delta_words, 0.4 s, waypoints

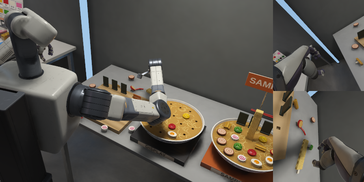R 151 795 1282, 40 90 15, -35 0 94, 28, tips 15 17 124, 15 76 125, 6 44 74, -10 40 66, -22 39 60. L -510 660 1316, 7 98 19, -35 20 -91, 47, tips 15 -16 124, 23 -77 125, 6 -78 125, -10 -40 66, -21 -39 59. Base. Camera 888, 2 56 83, 100 -3 0

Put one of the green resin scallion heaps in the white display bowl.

R left 3 down 55 away 67 tipaway 1 ccw 3 tipright 4 open 1t500500500i500500500m500500500r500500500l500499500 L right 0 tipaway 0 close 1t500500500i501499500m500500500r500500500l500500499
